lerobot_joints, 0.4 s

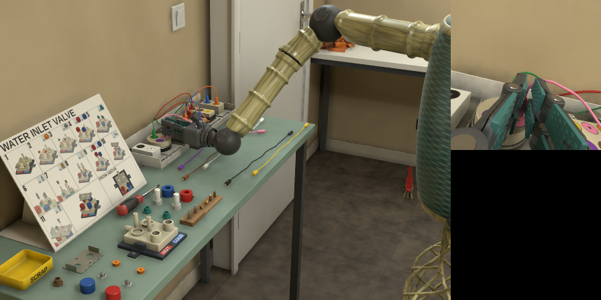R joints 94 21 41 83 -8 71 139, 1017 -158 85, 99 -12 1, -12 -99 0, 10. Torso joints 687. Base. Camera -23 1583 906, 39 -82 -41, -90 -43 0
{"j1.pos": 94.1, "j2.pos": 21.2, "j3.pos": 41.4, "j4.pos": 83.4, "j5.pos": -8.4, "j6.pos": 71.3, "j7.pos": 139.4, "grip.pos": 9, "t1.pos": 687.4, "forward.pos": 0.0, "left.pos": 0.0, "turn_left.pos": 0.0}

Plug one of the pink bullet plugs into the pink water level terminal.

{"j1.pos": 92.7, "j2.pos": 21.0, "j3.pos": 41.4, "j4.pos": 82.2, "j5.pos": -8.5, "j6.pos": 69.9, "j7.pos": 139.9, "grip.pos": 0, "t1.pos": 687.1, "forward.pos": 0.0, "left.pos": 0.0, "turn_left.pos": 0.0}
